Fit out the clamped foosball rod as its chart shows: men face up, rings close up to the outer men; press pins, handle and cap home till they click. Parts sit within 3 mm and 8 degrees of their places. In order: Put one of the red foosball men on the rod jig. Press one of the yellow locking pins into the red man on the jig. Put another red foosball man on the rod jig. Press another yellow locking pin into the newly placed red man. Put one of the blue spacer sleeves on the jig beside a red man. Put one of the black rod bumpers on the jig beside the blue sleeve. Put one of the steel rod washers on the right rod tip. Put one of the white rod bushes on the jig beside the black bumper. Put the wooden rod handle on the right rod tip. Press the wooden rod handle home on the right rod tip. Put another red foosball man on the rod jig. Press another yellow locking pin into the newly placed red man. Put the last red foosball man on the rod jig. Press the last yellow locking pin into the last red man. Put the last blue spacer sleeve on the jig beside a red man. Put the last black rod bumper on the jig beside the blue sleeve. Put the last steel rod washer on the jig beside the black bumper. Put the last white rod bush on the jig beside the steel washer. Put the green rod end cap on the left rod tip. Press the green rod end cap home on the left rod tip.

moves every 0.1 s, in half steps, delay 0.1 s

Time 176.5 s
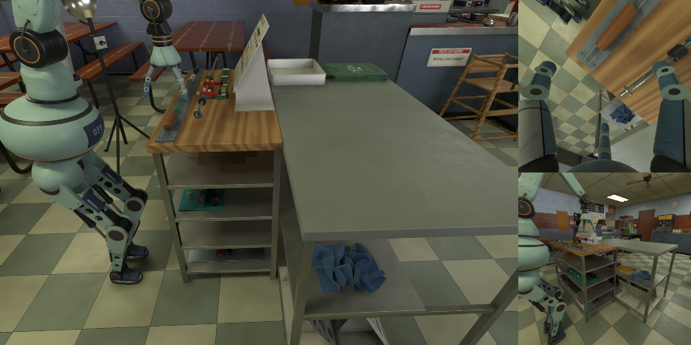C534 R425585503500600500596500529142t500418647i571541647m429541647e359465512

B500536499
B500536499
B500536499
B500534500
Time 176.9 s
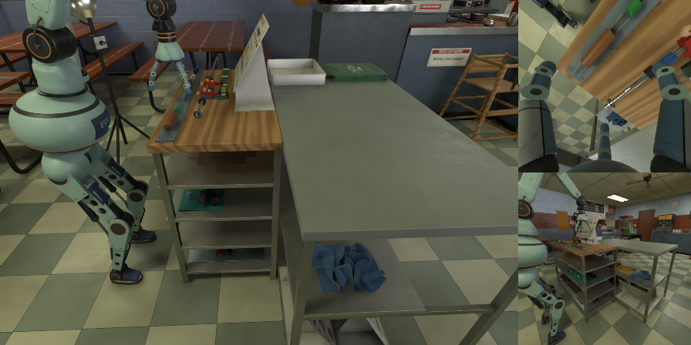C534 R424585518500600500596500529142t500418647i571541647m429541647e358465528

B500532500
B500529499
B500526499
B500521500
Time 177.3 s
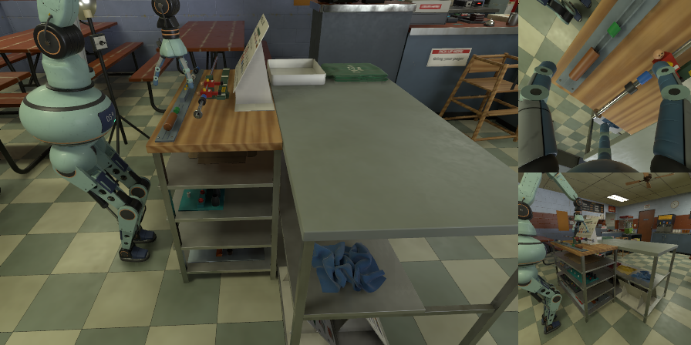C534 R424585532500600500596500529142t500418647i571541647m429541647e358465541

B501517500
B501513500
B500509500
hold
